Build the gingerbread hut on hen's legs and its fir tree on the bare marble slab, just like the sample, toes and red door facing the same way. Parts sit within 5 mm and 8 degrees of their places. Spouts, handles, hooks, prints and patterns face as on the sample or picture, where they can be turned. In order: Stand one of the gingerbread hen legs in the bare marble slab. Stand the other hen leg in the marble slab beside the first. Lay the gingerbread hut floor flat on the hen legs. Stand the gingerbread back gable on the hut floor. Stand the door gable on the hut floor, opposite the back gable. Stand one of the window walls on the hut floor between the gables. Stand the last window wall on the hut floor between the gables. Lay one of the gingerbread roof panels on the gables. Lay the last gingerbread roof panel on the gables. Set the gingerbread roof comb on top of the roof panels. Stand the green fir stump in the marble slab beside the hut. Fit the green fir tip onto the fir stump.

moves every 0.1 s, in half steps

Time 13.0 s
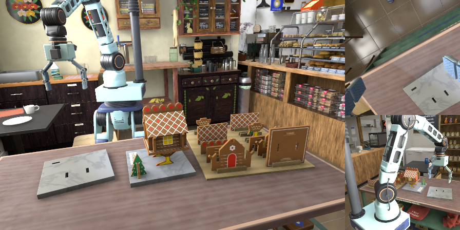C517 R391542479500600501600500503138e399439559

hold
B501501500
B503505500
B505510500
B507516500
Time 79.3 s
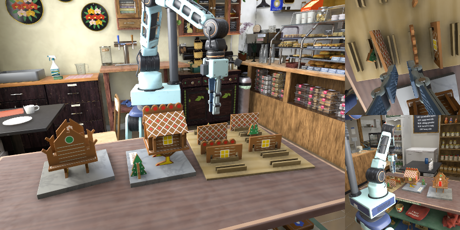C517 R543561454499600501523501403022e484452509

R602524486499504498500e556548456
R602524484499504498500e560554459
R602524484499504498500e566556467
R603524485497504499500e572560473
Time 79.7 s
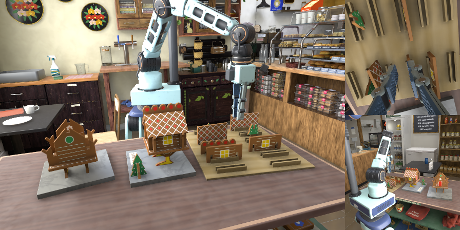C517 R565566451499600501520501402022e498463501

R602526486497504499500
R597530487499504498500
R582534488499504498500
R562538489
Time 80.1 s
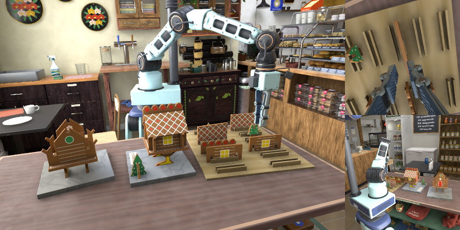C517 R584572448499600501517501401022e514479497

R542536493
R519528497
R506516499
hold
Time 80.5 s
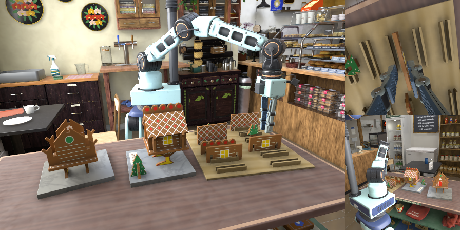C517 R588578448500600501517501401022e519486496

hold
hold
R499510498500502500500
R499524498
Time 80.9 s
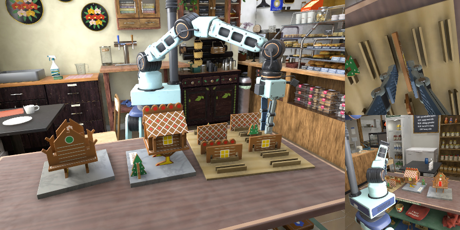C517 R588579448500600500516500401022e519486496

R501538497
R500546500
R500540500
R500524500
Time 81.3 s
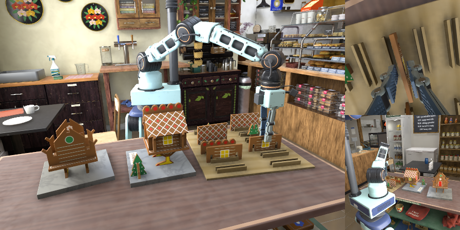C517 R588587448500600501516501401022e520489495

R500510500
hold
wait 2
R500500500500500500485
hold
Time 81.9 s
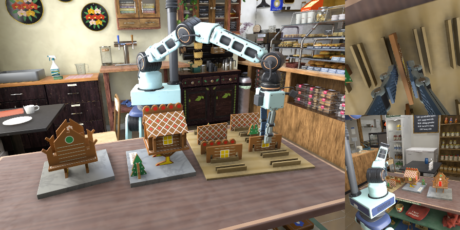C517 R588588448500600500516500401021e520490495

hold
hold
hold
hold
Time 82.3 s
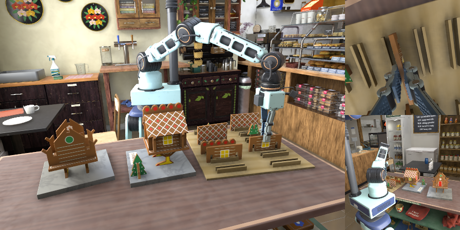C517 R588588448500600500516501401007e520490495

R500494500
R500482500
R499468498
R496456497
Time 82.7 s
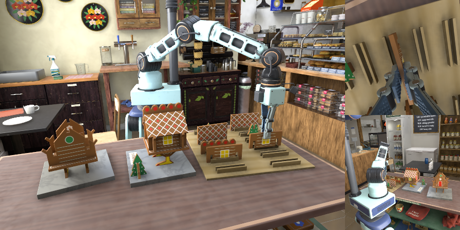C517 R588584447500600500516500401007e520488495

R484442491500494500500
R463430481500488500500e464462497
R441430470500482500500e450458491
R425438461501478502500e444462489
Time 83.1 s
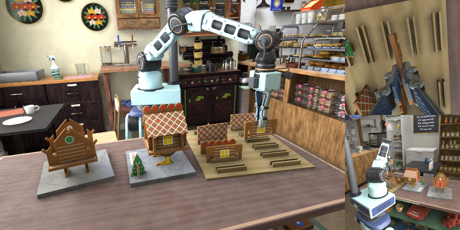C517 R579569442500600500526500403007e513480495

R416448457501474502500
R413456456500474500500
R412458454500474500500
R411460452501472502500
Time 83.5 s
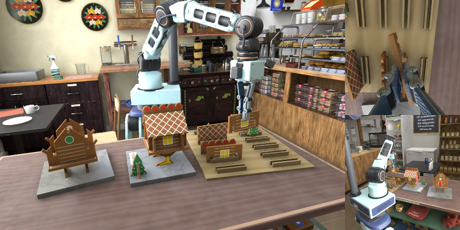C517 R560560432500600500545500411007e500473493

R409464453501472502500
R409462453500472500500
R410462455500472500500
R411462452500472500500e450498488
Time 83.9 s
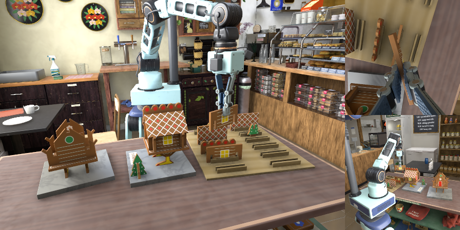C517 R543552423500600500561500421007e489470491

R409464453501472502500e451504485
R407464453501472502500
R408464456500472500500
R407466461500472500500
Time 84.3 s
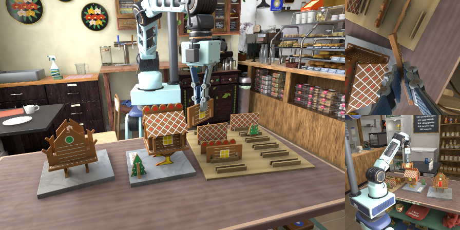C517 R521543412500600500578500437007e478470488

R404468465500472500500
R399472468499470503500
R398476475499470503500
R395478481500470500500
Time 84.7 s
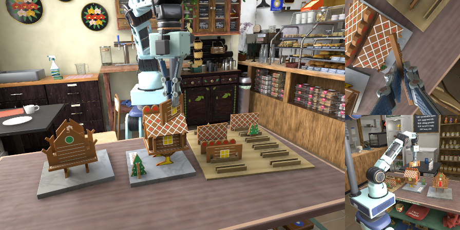C517 R499538406500600500590500456007e469470488

R393480487500470500500
R392484492501470502500e444502505
R393488496501470502500
R392492501500470500500
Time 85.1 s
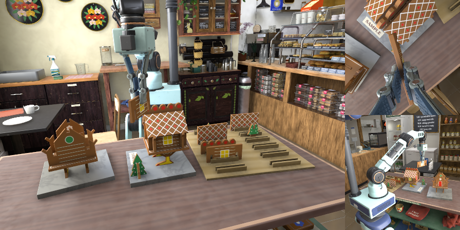C517 R476534404500600501597500477007e458470488

R391492504498470501500
R393492507499470503500
R395494507501470502500
R392494506500470500500
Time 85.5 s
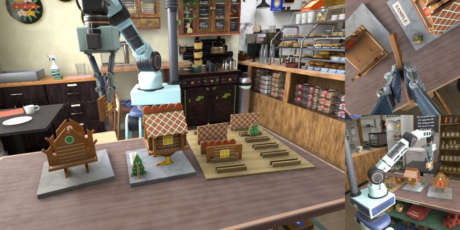C517 R452533405500600500600500499007e447469492

R392494506500470500500
R390494507501470502500
R392500506501470502500
R392508506501472502500
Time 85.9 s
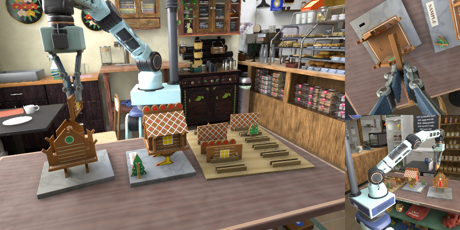C517 R429532406500600500598500522007e438473493

R396520506501472502500
R407538504500474500500e455538497
R427552503500480500500e460534501
R452558503498488501500
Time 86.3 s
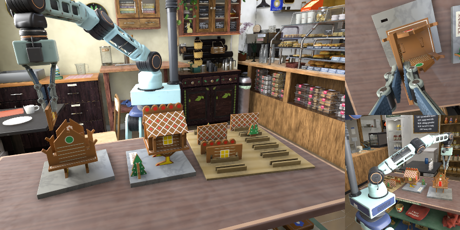C517 R410541407501600501592499538007e429481492

R478550501499494503500
R491534500
R497520499
R500506500500500500500
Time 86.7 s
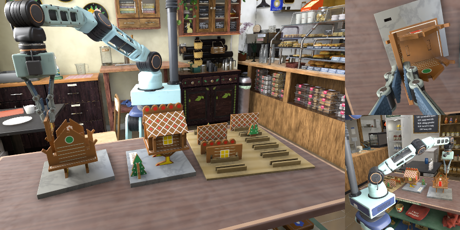C517 R408548407500600501592500540007e426482492

hold
hold
hold
R503504501500498500500
R504508503
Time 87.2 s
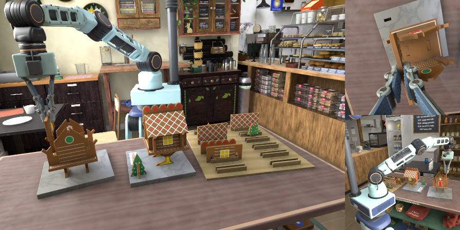C517 R409548407500600501592500540007e426482492

R503518501
R500526500
R500530500
R501528502
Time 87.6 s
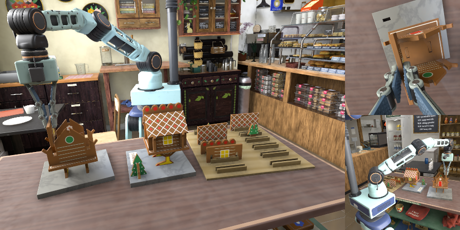C517 R409553407500600501591500541007e425482493

R501522502
R500514500
R499506498
R500502500
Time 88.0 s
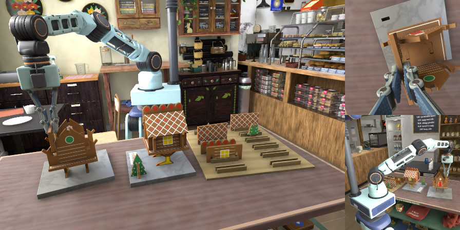C517 R409557407500600501591500541007e425483493

hold
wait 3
R498500501
R498502501
R498504501
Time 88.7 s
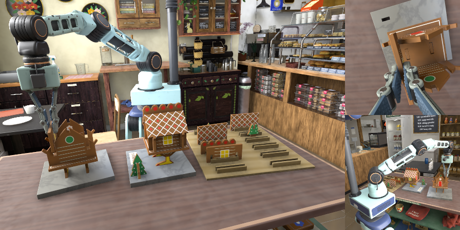C517 R409557407500600501591500541007e424483493

R500506500
R500506500
R500506500
R500506500
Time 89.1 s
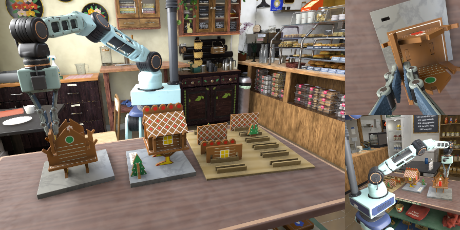C517 R409558407500600501591500541007e424483493

R500508500
R500510500
R500510500
R500510500
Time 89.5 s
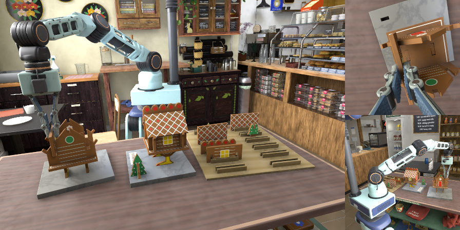C517 R409560407500600501591500541007e424484493

R500510500
R500512500
R500512500
R500510500
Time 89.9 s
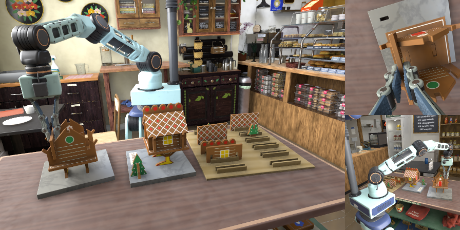C517 R409563407500600501591500540007e424484493

R501510502
R501512502
R500510500
R500510500
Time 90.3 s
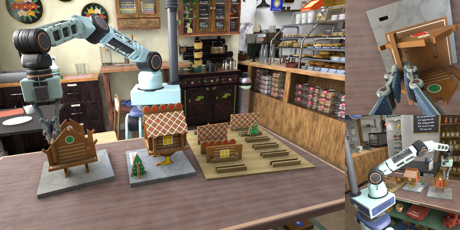C517 R409565407500600501591500540007e423485493

R500512500
R500512500
R500512500
R500510500
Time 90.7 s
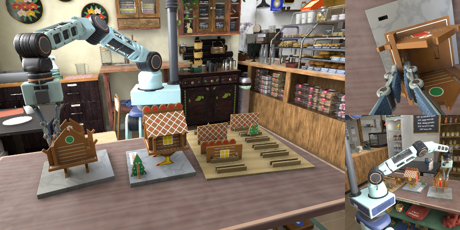C517 R409568407500600501591500541007e423485493

R500508500
R500506500
hold
hold
hold
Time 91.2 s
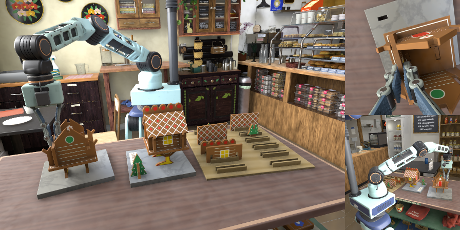C517 R409569407500600501591500541007e423486493

R500500500500500500515
hold
hold
hold
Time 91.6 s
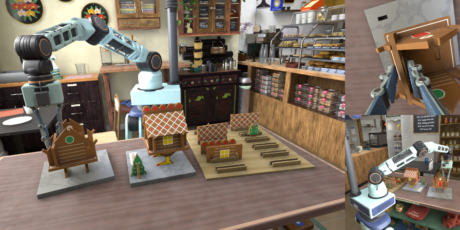C517 R409569407500600501591500541022e423486493

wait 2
R500494500
R500482500
R500466500
R502454499
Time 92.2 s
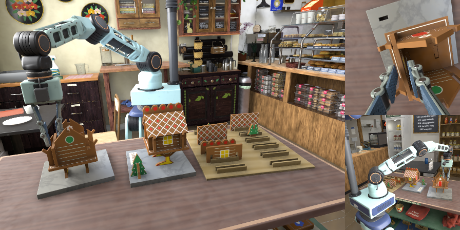C517 R409565407500600501591500541022e423484493

R510440502500498500500e507484505
R525424505500494500500e509474509
R547422507500488500500
R571432510500480500500
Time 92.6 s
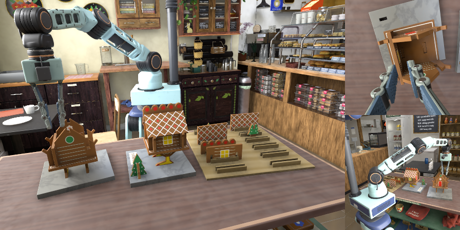C517 R414550408500600500589500545022e426479495

R588448512502476499500
R596460514502474499500
R603472515500472500500
R603480515500472500500
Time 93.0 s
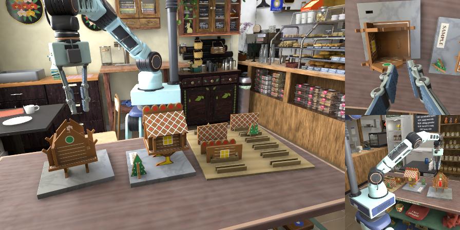C517 R434541411499600500579500561022e432469499

R606482516502472499500
R603484515502472499500e525482505
R603484515501470497500
R603484515499472498500
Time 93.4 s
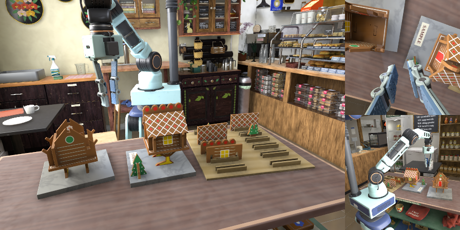C517 R454538414499600500566500575022e439464500

R603486515500472500500
R606486516502472499500
R605488514501472497500
R603492515499472498500
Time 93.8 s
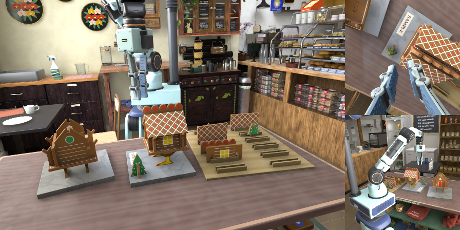C517 R480534418500600500546500589022e447461499

R603498515500470500500e534506484
R606506516500470500500e534512479
R603516515502472499500e538512477
R603522515499472498500e541514476
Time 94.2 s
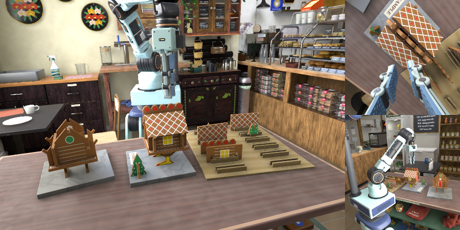C517 R502536422499600501526500597022e455463496

R601532514499474498500
R596544514499474498500
R591550513500474500500
R586558513500476500500
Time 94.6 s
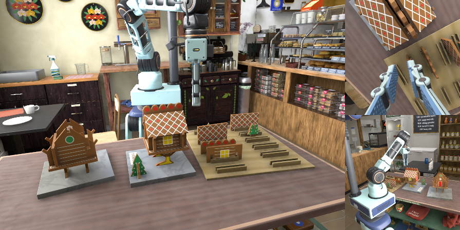C517 R523544425499600500506500600022e465467490

R582568513499478498500
R575574512499480498500
R565578511499482498500
R554584507500486500500e528546471
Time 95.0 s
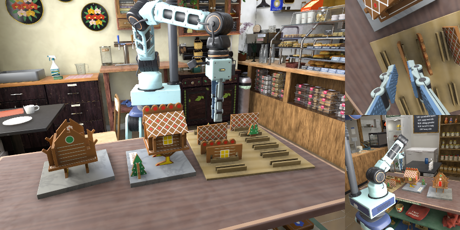C517 R539560428499600500491500600022e474475485

R537582505500490500500
R522570504499494498500
R511554503499496498500
R505534502
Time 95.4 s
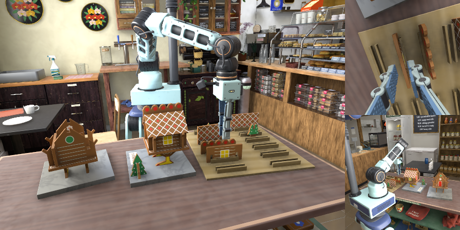C517 R545575429499600500485500599022e478483480

R500518500
hold
hold
R500500500
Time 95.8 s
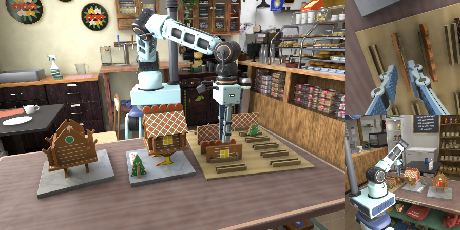C517 R545578429500600500485500599022e478484480

hold
R502506499
R501516497
R501530497
R502542499
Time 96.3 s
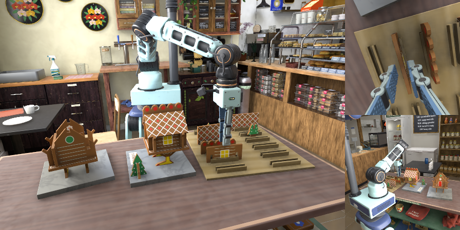C517 R545581429500600500485500599022e479485479

R503542501
R502532499
R500518500
R500506500
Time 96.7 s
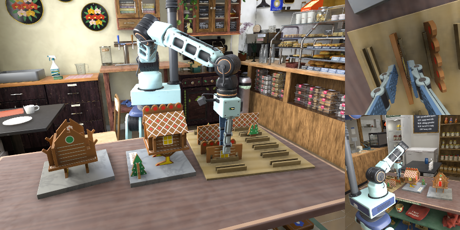C517 R546588429500600500485500599022e480489478

hold
hold
R500500500498500501485
hold
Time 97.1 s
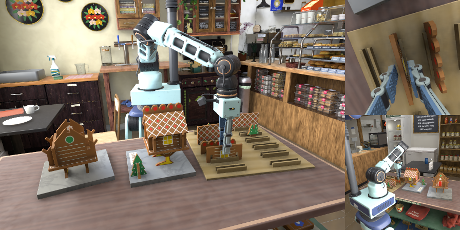C517 R546588429499600500485500599020e480488478

hold
hold
hold
hold
R500494500500500500497
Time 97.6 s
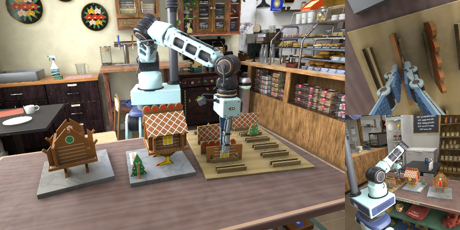C517 R546588429499600499485500599007e480488478

R500482500
R499470498
R498460496
R488454482502506499500
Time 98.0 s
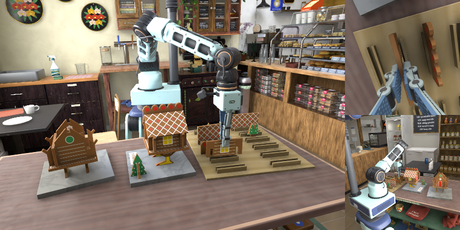C517 R545581428499600500485500599007e479486479

R470452457500512500500e486500499
R453458437500516500500
R443470424500520500500
R440476418500522500500
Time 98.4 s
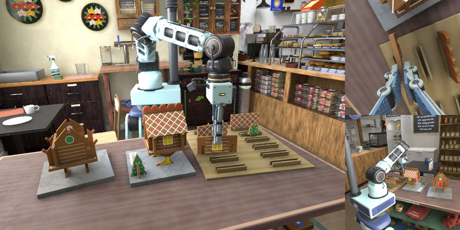C517 R535573414500600500499500600007e477487478

R439480417500522500500
R434478420498522501500
R427476428498524501500
R419474441498528501500
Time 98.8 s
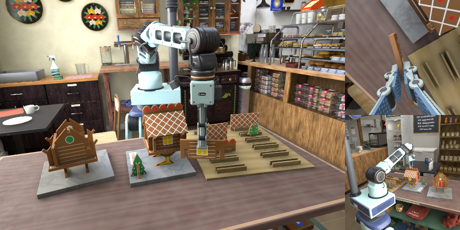C517 R520568398500600500516500599007e479495475

R410472455498530501500
R406470473498532501500
R400468488498532501500
R401470505500532500500e423460516
